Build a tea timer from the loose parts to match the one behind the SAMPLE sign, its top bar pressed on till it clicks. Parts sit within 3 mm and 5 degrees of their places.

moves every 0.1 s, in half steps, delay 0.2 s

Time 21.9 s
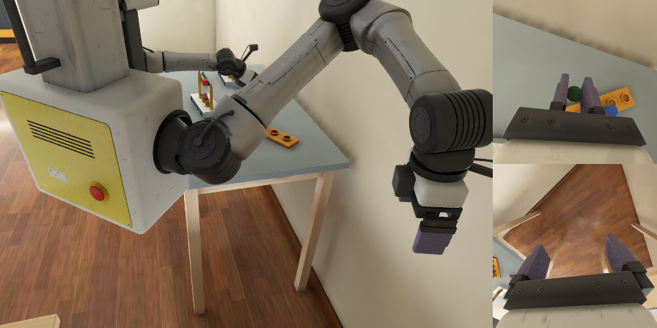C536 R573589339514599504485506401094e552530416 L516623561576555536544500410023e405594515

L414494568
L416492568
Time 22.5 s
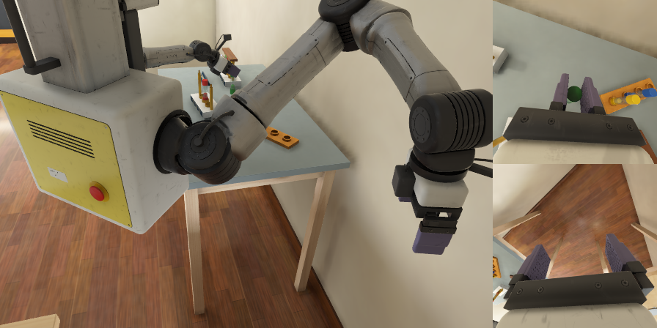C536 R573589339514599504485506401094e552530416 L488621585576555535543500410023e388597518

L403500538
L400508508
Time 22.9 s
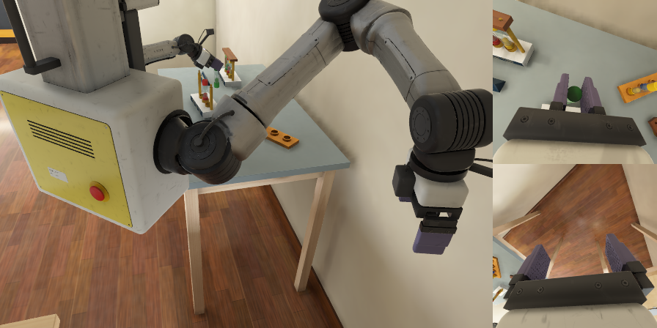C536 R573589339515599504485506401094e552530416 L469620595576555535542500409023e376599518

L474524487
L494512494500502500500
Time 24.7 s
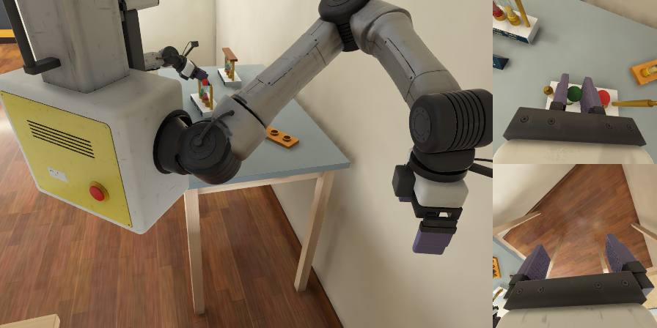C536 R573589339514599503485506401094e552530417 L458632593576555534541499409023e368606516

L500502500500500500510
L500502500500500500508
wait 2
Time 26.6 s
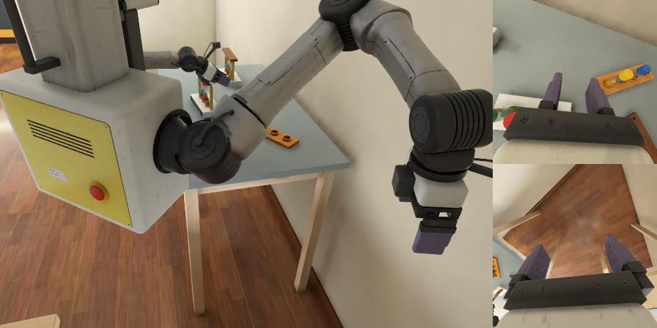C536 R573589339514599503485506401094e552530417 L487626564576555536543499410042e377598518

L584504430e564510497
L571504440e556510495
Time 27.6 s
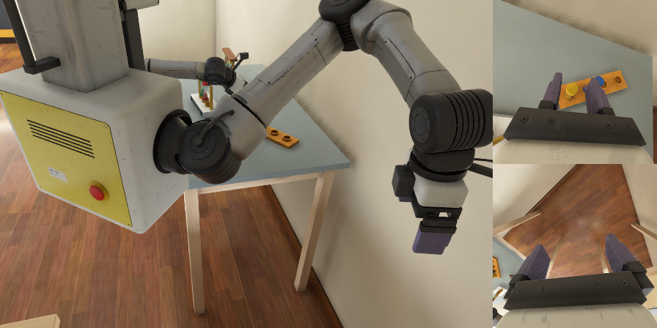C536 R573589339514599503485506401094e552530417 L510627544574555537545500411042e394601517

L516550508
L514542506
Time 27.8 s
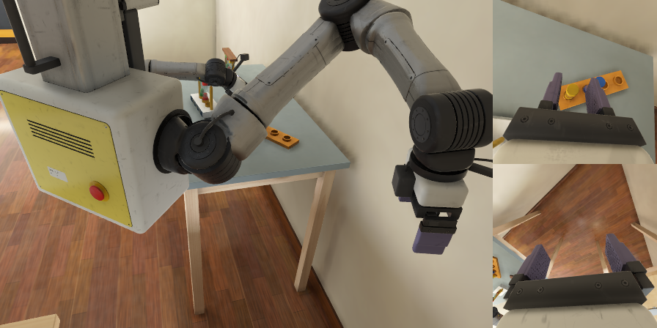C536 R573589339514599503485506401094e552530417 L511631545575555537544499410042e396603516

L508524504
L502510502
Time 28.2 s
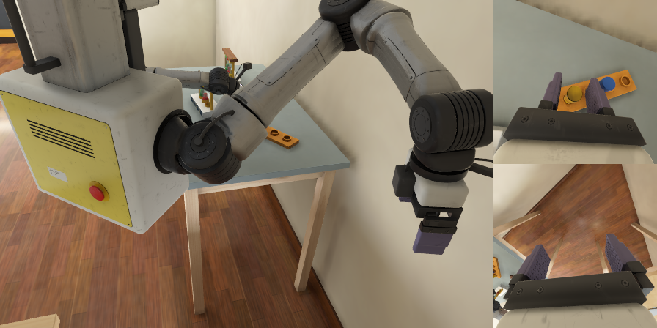C536 R573589339514599503485506401094e552530417 L513636545575555537544499410042e398607515

hold
hold
hold
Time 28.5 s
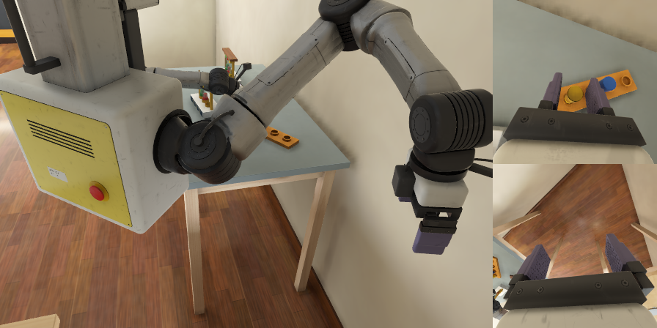C536 R573589339514599503485506401094e552530417 L513637545575555537544499410042e398607515

hold
hold
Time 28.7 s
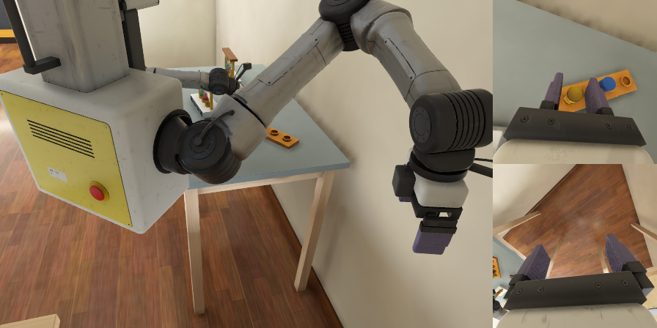C536 R573589339514599503485506401094e552530416 L513637545575555537544499410030e398607515

hold
hold
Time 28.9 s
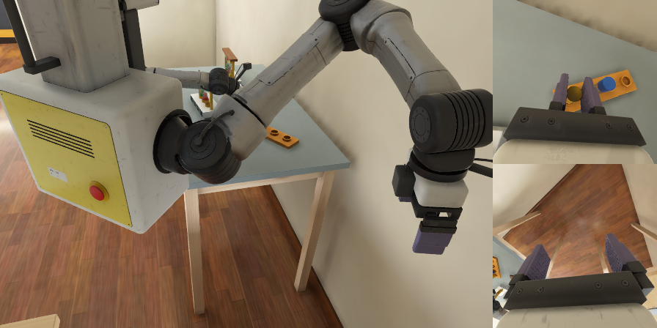C536 R573589339514599503485506401094e552530416 L513637545575555537544499410023e398607515

L500496500
L498480500500500500490
L496460506
L481454534e486460510
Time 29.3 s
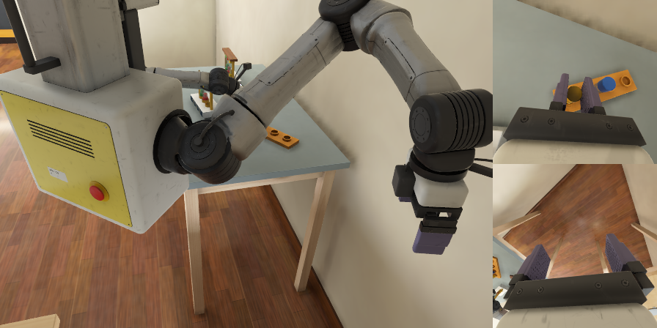C536 R573589339514599503485506401094e552530416 L513636545575555536544499410023e398606515

L465458561
L442466573500502500500
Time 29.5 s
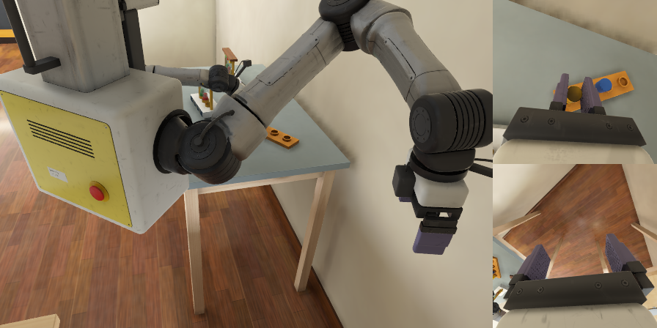C536 R573589339514599503485506401094e552530417 L513631546575555536544499410023e397602516

L426476566
L413484552500502500500
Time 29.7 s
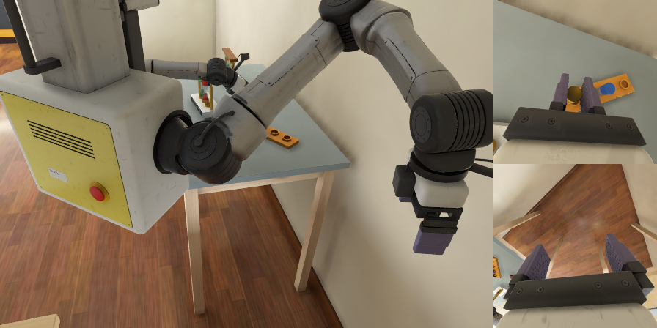C536 R573589339514599503485506401094e552530417 L508627554575555536544499410023e393598517

L407488540500502500500
L403492532e416490498
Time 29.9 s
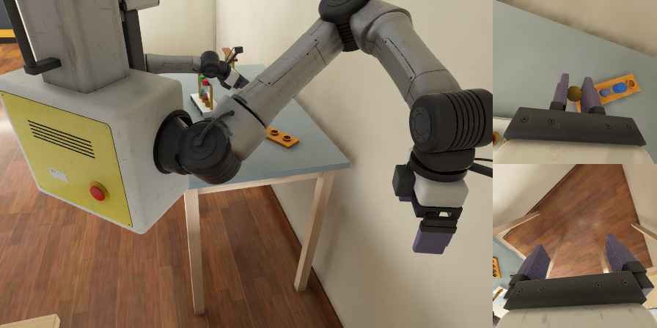C536 R573589339514599504485506401094e552530416 L500625561576555536543499410023e385597518

L401492530500502500500e420488496
L403492530
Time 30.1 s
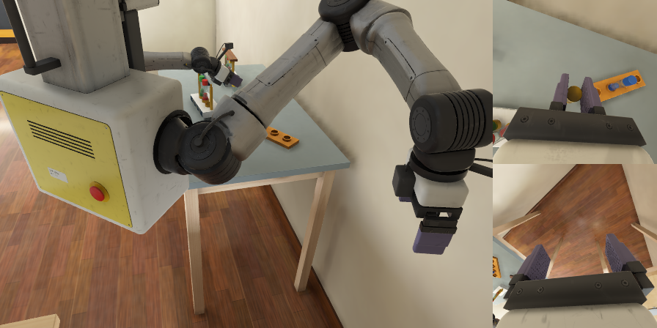C536 R573589339514599504485506401094e552530416 L490624565576555535543500409023e377596518

L409494528500502500500
L431506522
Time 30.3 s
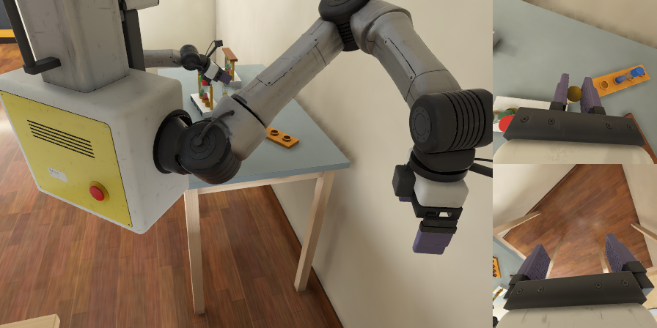C536 R573589339514599504485506401094e552530416 L480623568576555535542500409023e368595518

L460516513
L484516506
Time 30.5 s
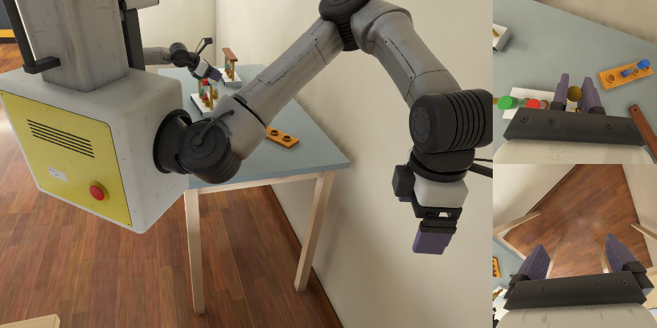C536 R573589339514599504485506401094e552530416 L470622571576555535542500409023e362596516

hold
hold
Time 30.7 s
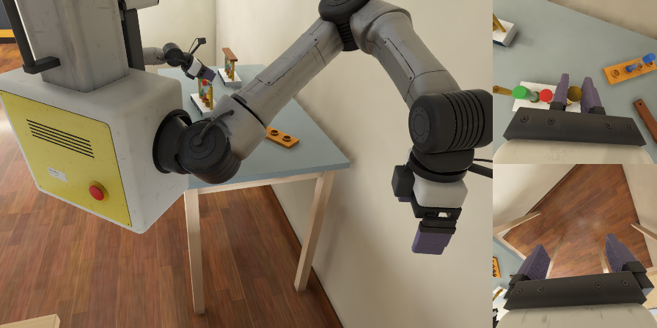C536 R573589339514599504485506401094e552530416 L467624572576555534541500409023e361597516

hold
L500512498
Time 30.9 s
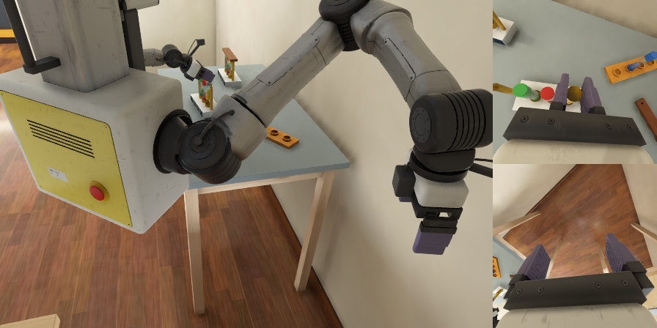C536 R573589339514599503485506401094e552530416 L467625572576555534541500409023e361597516

L500524498500500502500
L500526498
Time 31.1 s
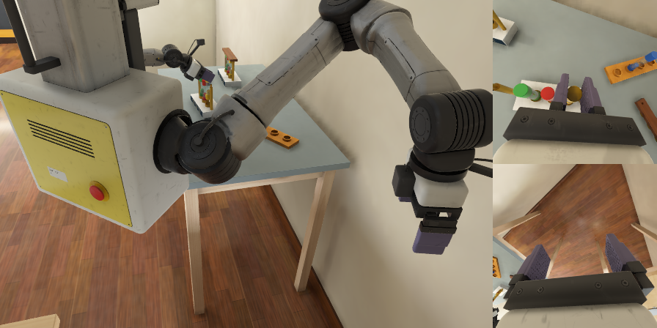C536 R573589339514599503485506401094e552530416 L467625572576555535541500409023e361597516

L500520500
L500516500
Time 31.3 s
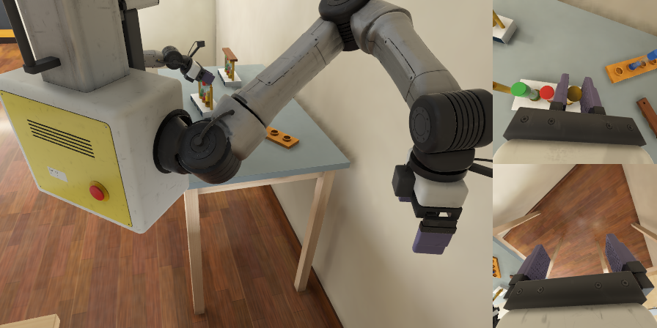C536 R573589339514599503485506401094e552530416 L467628572576555534541500409023e361598516

L500514500
L500514500
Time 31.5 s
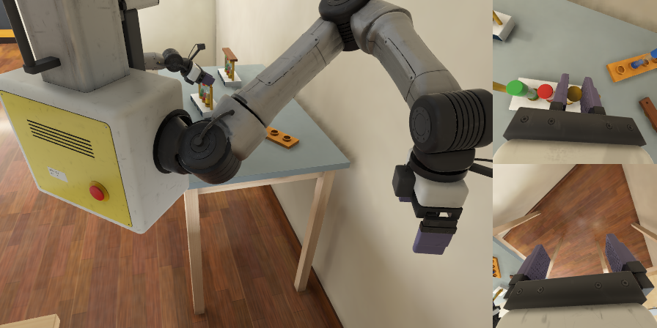C536 R573589339514599503485506401094e552530416 L467630572576555534541500409023e361599516

L500514500
hold
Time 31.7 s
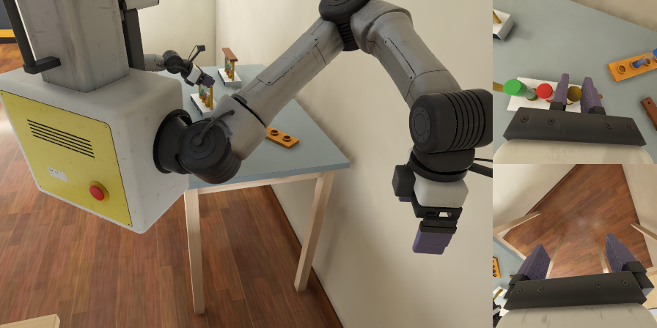C536 R573589339514599503485506401094e552530417 L467631572576555534541500409023e361600516

hold
hold
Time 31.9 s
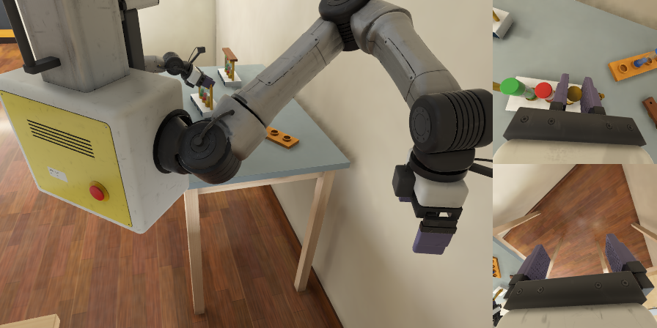C536 R573589339514599503485506401094e552530416 L467633572576555534541500409023e361601516

L500500500500500500510
L500500500500500500508
hold
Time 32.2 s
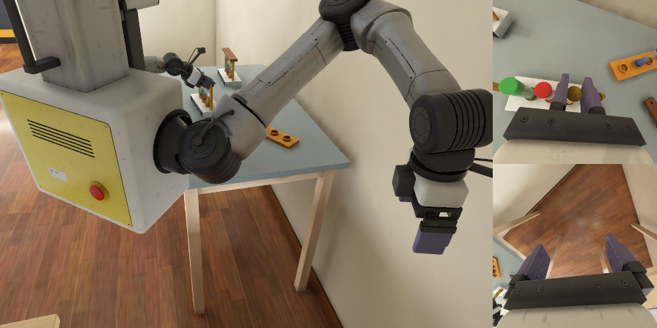C536 R573589339514599503485506401094e552530416 L467633572576555534541500409023e361601516

hold
L496488500
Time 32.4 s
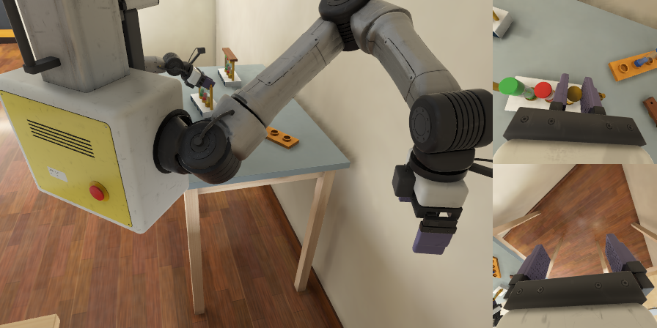C536 R573589339514599503485506401094e552530416 L467633572576555534541500409031e361601516

L492466496
L489458474500496502527
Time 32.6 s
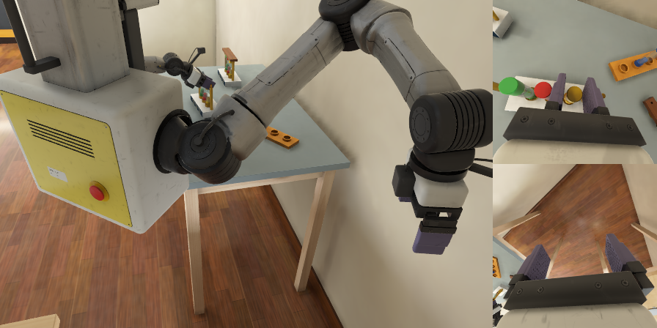C536 R573589339514599503485506401094e552530416 L467633572576555534541500409031e361600516

L487474438498490504500
L490496406496486504500
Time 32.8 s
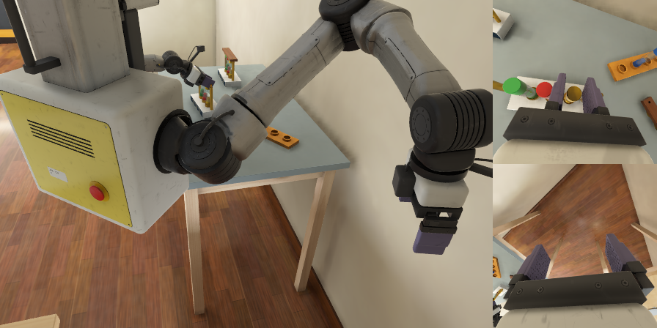C536 R573589339514599503485506401094e552530416 L466628571576555535542500409031e359598515

L495512386496484504500e468504489
L495520382496482506500
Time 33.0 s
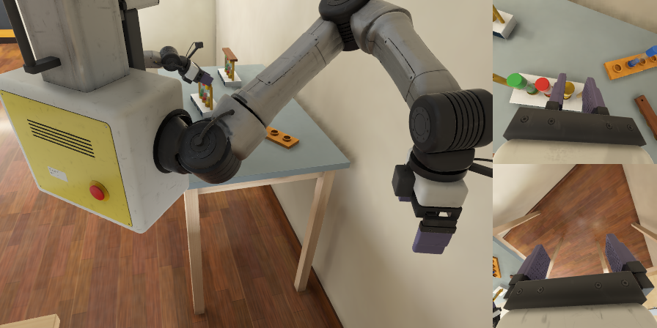C536 R573590339514599504485506401094e552530417 L464626565573557538546501411030e354597514

L496520390496480506500
L502522394496480506500
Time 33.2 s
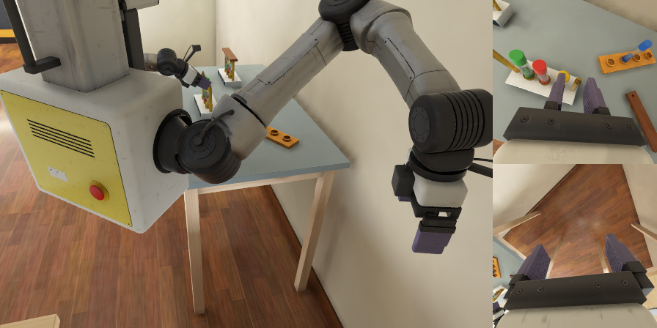C536 R573589339514599503485506401094e552530416 L463628552570558542551500414041e351598513

L510528392496480506500
L520532390494480506500e546534509
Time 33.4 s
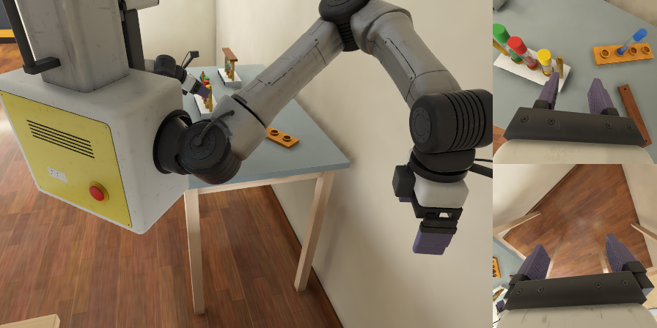C536 R573589339514599504485506401094e552530416 L463629541565560546558500418058e352602513

L530534395494480504500e568534512
L538538401494478506500
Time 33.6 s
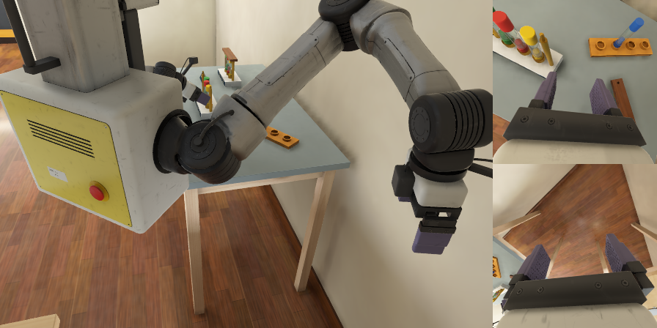C536 R573589339514599503485506401094e552530417 L464632529560562550563500423058e356606513

L548542407494478506500
L558542411494480506500
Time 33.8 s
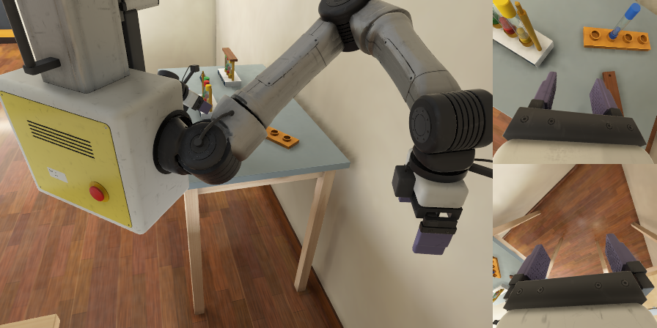C536 R573589339514599503485506401094e552530417 L467636518556564553569500428058e365610515

L564544417494480504500e624548491
L560540431496482504500e610540486
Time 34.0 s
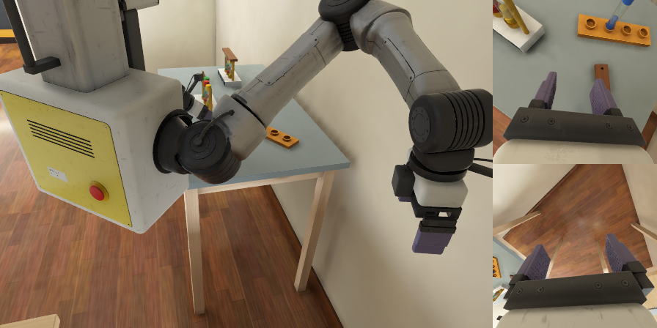C536 R573589339514599503485506401094e552530417 L472640509550566556575500433058e377615514

L549530451498488504500e586522486
L531520471498492502500e554504493
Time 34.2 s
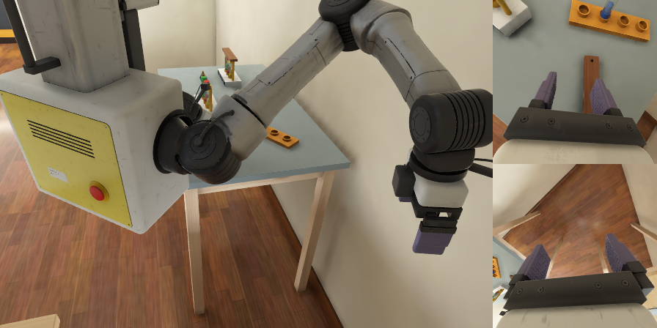C536 R573589339515599503485505401094e552530417 L477644502546568557578500438058e383618514

L512508488
hold
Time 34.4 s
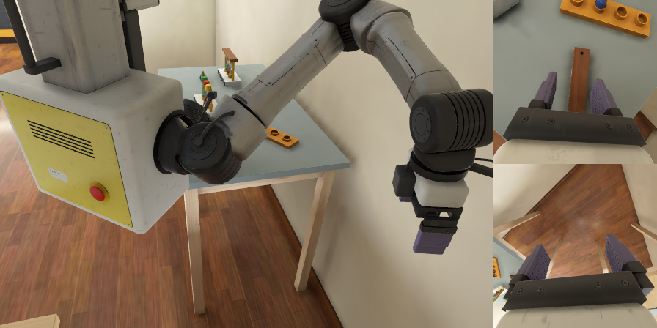C536 R573589339515599503485505401094e552530417 L483648495542569559582500442058e395621511

hold
hold
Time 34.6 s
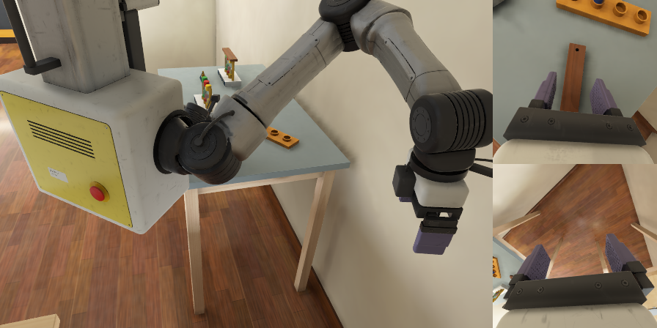C536 R573589339514599503485506401094e552530417 L484648495541569560582500443058e396620511

hold
hold
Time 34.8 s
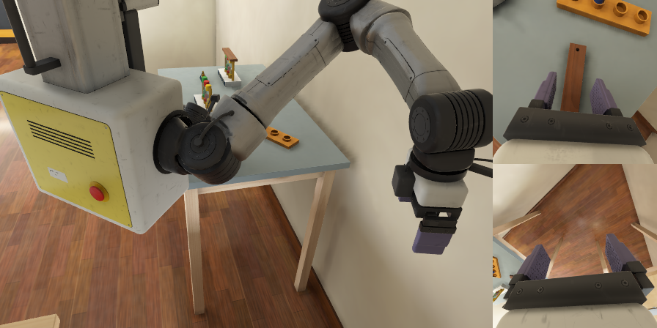C536 R573589339514599503485506401094e552530417 L484648495541569559582500443058e396620511

hold
L504524504
L508548508
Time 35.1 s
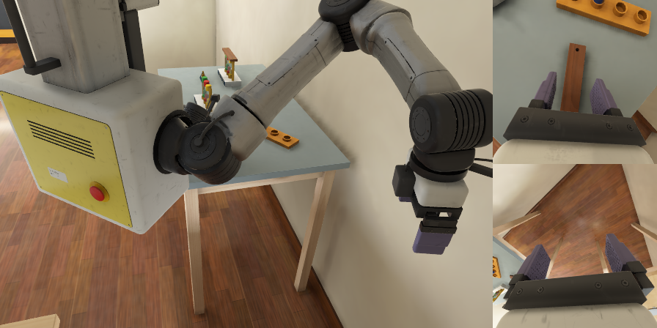C536 R573589339514599503485506401094e552530417 L484648495541569559582500443058e396620511

L510558512
L510548512
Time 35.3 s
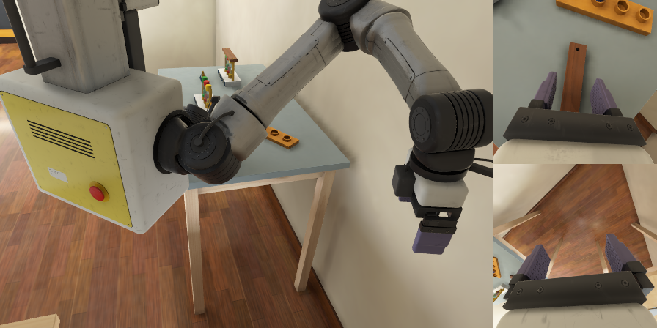C536 R573589339514599503485506401094e552530417 L484653496541569559582500443058e396623511

L506530508
hold
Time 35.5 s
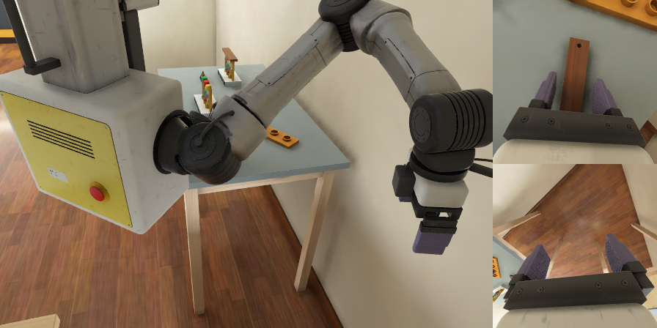C536 R573589339514599503485506401094e552530417 L486658497541569559582500443058e395625509

hold
L498500500500500500468
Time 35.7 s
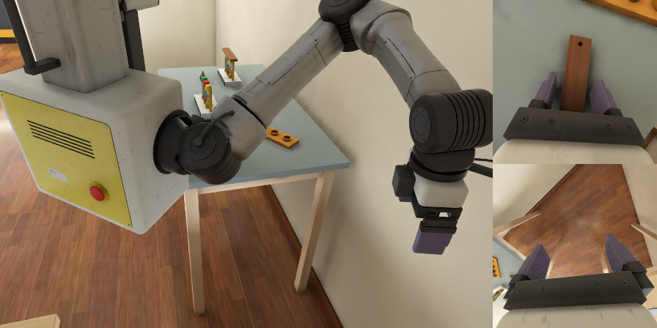C536 R573589339514599503485506401094e552530417 L486660497541569559582500443058e395626509

L500500500
hold
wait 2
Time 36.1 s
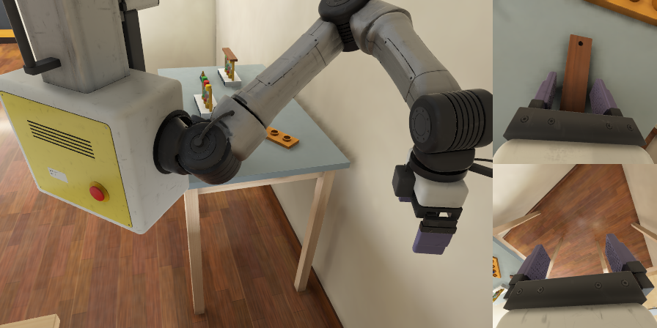C536 R573589339514599503485506401094e552530417 L486660497541569559582500443057e395626509

hold
hold
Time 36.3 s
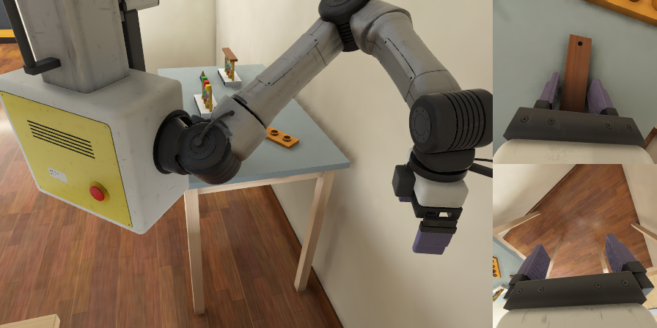C536 R573589339514599503485506401094e552530417 L486660497541569559582500443040e395626509

hold
L498496500
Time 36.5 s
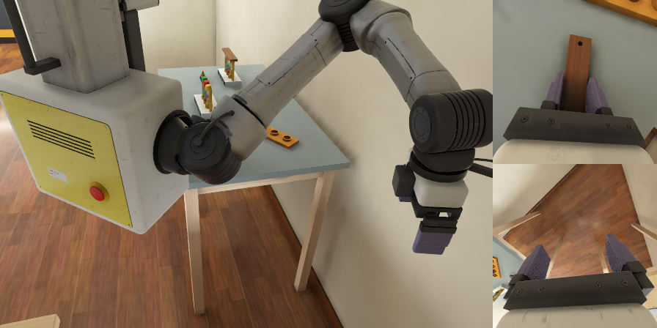C536 R573589339514599503485506401094e552530417 L486660497541569559582500443037e395626509

L498478502
L498456510500496500500e502472512
L491436532498488500500
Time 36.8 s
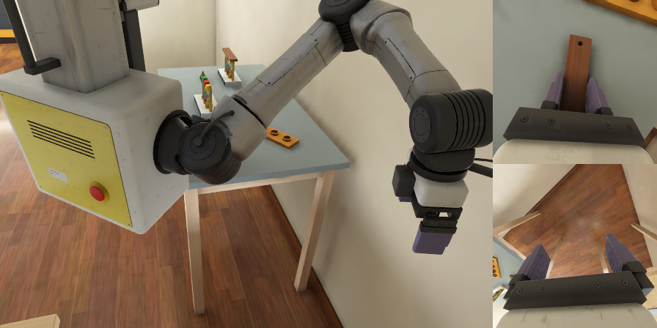C536 R573589339514599503485506401094e552530417 L486659497541569559582500443037e395625510

L483424556500480500500e493438524
L476420569500474500500e489422528
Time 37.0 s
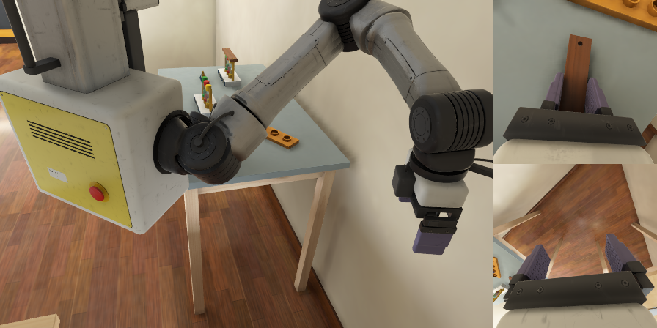C536 R573589339514599503485506401094e552530416 L485654499540569560583500445037e395621511

L476420573500472500500e491412526
L476422571500472500500e492416520
